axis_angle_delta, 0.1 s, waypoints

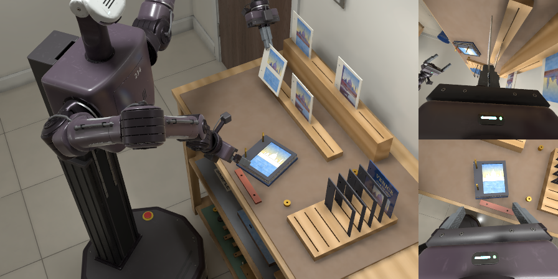R 384 103 153, 25 50 -83, 94 -32 9, 110. L 321 575 210, 47 -57 -67, 60 77 -23, 2. Base. Camera 874 -925 1498, -32 59 -74, 90 42 -6

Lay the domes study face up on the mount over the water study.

right position: 0.0 0.0 0.0; rotation: -0.06 0.88 -0.48 0.8
left position: 0.4 -4.3 0.0; rotation: -0.85 0.50 0.19 14.0; gripper: 0.0
base: 0.0 0.0 0.0
